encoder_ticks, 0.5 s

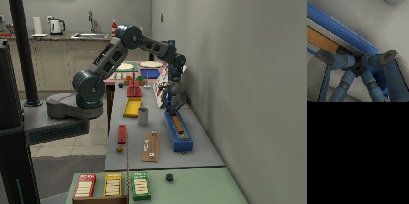R joints 54 -58 36 86 0 58 -53, 602 -100 86, 0 0 -100, 53 85 0, 22, tips 0 -21 157, 21 0 157, 0 20 157, -20 0 157. Torso joints 567. Base. Camera -41 -1092 608, 43 82 -39, 89 -45 3
2659,1390,2457,3030,2043,2703,1440,22,0,-21,157,21,0,157,0,20,157,-20,0,157,567,0,0,2048

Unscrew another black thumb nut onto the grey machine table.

2702,1335,2479,2991,2051,2721,722,7,0,-13,153,6,0,150,0,6,150,-6,0,150,567,0,0,2048
